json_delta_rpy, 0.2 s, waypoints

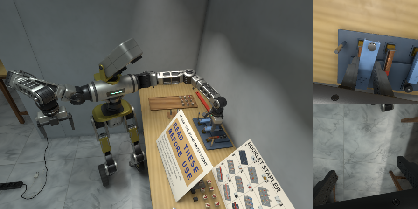R 318 -340 328, 0 0 -100, 0 100 0, 110. L 469 507 127, -1 -1 -100, -93 38 0, 24. Base. Camera 1077 -232 1009, -69 37 -63, 45 89 4

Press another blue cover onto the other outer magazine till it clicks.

{"right": {"position": {"x": -0.8, "y": -0.4, "z": -0.1}}, "left": {"position": {"x": 10.9, "y": 19.4, "z": -31.0}, "rotation": {"roll": -0.1, "pitch": -0.4, "yaw": 1.0}, "grip": 0.16}}
